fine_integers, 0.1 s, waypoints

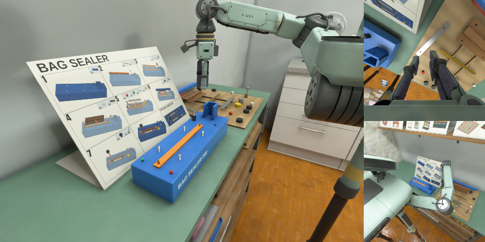R 608 -180 137, -2 1 -100, 53 -85 -2, 24. Base. Camera 323 460 323, 46 -77 -45, -86 -51 0
60840,-17999,13729,-30055,-8553,183,2400,0,0,0

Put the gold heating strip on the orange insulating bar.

61913,-22290,12784,-27023,-15992,140,2401,0,14,6
